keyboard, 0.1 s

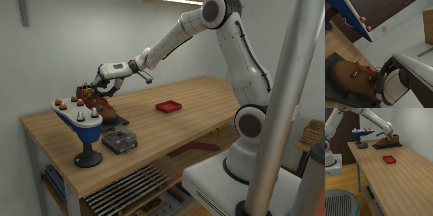R -277 343 975, -53 84 12, -76 -40 -51, 0, tips 25 54 155, 27 74 155, 9 63 93, -14 60 82, -31 58 75. Base. Camera 445, 2 37 93, 100 -4 0

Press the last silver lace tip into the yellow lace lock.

> z3 thumb 0 -5 1 index -1 6 1 middle 0 0 4 ring 0 -1 4 little 0 -1 3
